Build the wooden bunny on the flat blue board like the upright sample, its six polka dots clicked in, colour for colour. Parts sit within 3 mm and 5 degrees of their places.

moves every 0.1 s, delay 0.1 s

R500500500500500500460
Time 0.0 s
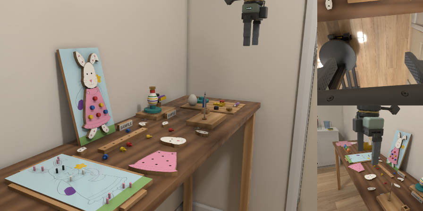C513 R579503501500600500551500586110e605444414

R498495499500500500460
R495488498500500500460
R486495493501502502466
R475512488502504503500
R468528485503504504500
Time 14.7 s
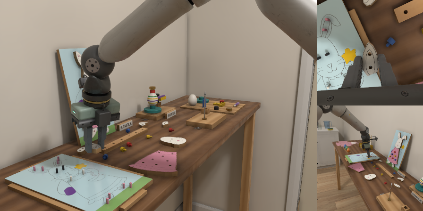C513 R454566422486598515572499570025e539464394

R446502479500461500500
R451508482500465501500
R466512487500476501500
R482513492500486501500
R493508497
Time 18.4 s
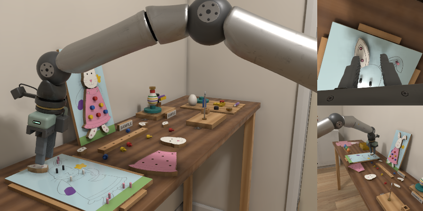C513 R428569416479598502513500599032e526486402

R528494547500514500500
R530495548500515499500
R531496549500516499500
R530496549500516500500
R530497549500516500500e517493518
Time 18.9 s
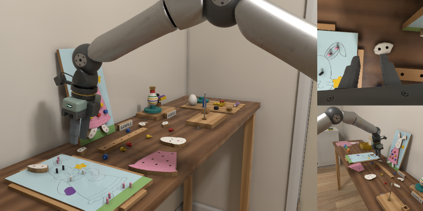C513 R444565441481598508540500592032e536477410

R530497549500516500500
R530499550500516500500
R530499549500517500500
R530499549500517499500
R530499549500516499500
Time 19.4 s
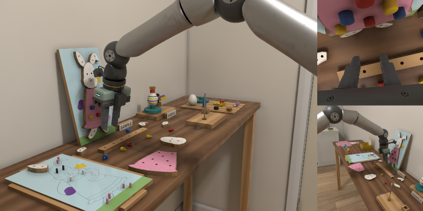C513 R461564469484598513567501575032e544475419

R529501549500516500500
R530502549501516500500
R529503547501515500500
R526504542500514500500
R519506532500511500500
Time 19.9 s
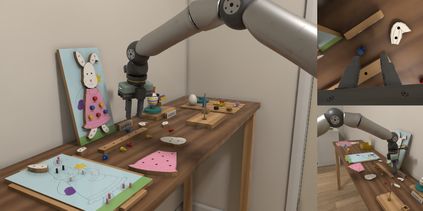C513 R478565496489598518586500551032e549480428

R512506520500507500500
R505504509
hold
hold
hold
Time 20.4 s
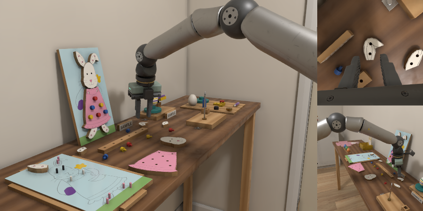C513 R484567506492598519592500540032e550484433

R499508501
R499516502
R499519502
R499517501
R499513500
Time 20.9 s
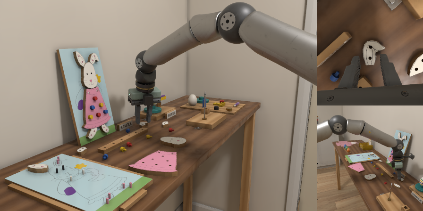C513 R484574506492598519592500540032e549487434

R500508500
hold
R500502500
R500501500500500500468
hold
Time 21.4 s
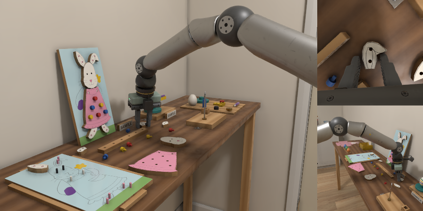C513 R484577506492598519592500540032e548489434

hold
hold
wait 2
R499492496
R497484489
R493482473
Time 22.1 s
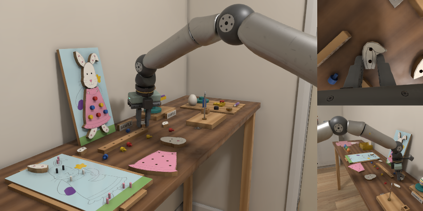C513 R484575505491598519592500540021e548488434

R488484458500501499500
R483485448e496472472
R479488443500501500500
R477491443
R474493443
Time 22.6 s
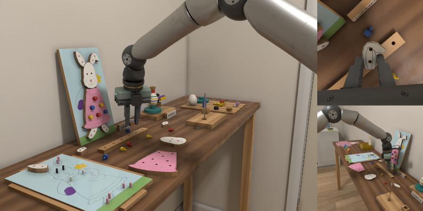C513 R475567479492598519592500539021e546474421

R472495445
R470496446499501500500
R468497447
R465498448500501500500
R462500449
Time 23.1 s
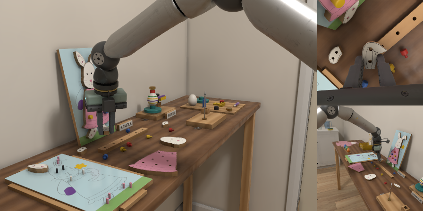C513 R458564449492598519593500538021e539470404

R461503451
R460505455
R462508459500501500500
R471511471
R482512483
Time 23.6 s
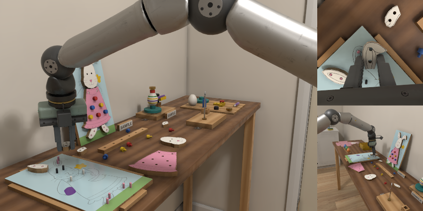C513 R436567424493598519593499537021e525482392

R492508493
hold
hold
hold
R500502501
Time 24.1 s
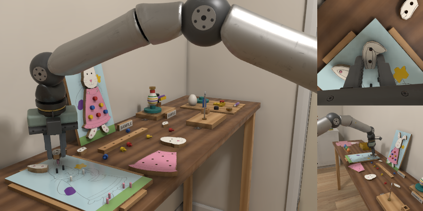C513 R433570421493598519593500537021e522487389

R500503501
R500504500
R501503500
R501504500
R500505500
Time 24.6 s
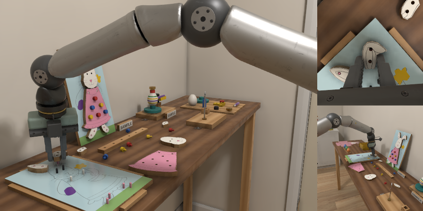C513 R433571421493598519593500537021e522488390

R500507500
R500507500
hold
hold
hold
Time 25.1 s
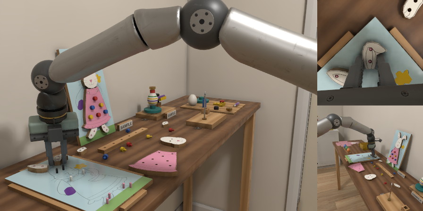C513 R433574421493598519593500537021e521489390

R500501500500500501510
R500501500500500501507
hold
hold
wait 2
R500491501
